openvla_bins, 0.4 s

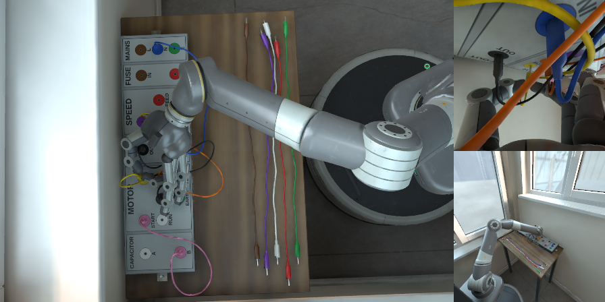R -191 55 1299, -50 71 51, 76 63 -14, 3, tips 0 -16 160, 30 95 176, 0 10 160, -30 95 176. Base. Camera 1373, -1 -12 -99

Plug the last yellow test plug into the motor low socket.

128 129 132 124 131 128 0 128 128 128 128 126 129 128 128 128 128 126 129 128 128 128
